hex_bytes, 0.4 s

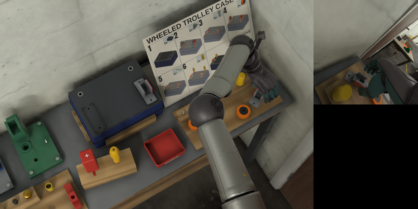R 364 1505 756, 0 100 0, 82 0 -57, 52, tips 15 14 124, 21 80 126, 4 80 126, -12 81 122, -28 83 109. Base. Camera 2330, -1 91 42, 100 1 0

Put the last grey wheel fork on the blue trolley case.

7F6803905800800800752800800800800800800800800800800800800800800800800800800
